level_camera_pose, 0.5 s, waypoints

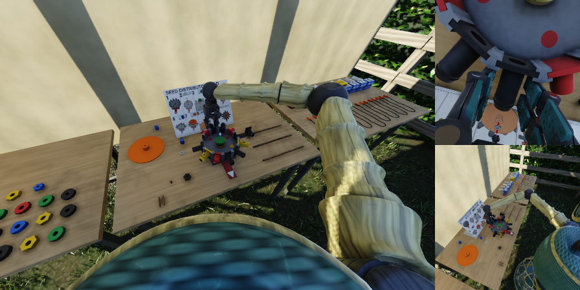R -35 589 687, 0 100 1, -93 0 -37, 40. Base. Head -4 48. Camera 1493, 0 74 67, 100 0 0
R491647422500600501407500463040 B500500500 E500500

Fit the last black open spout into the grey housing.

R494632422500600501402500478040
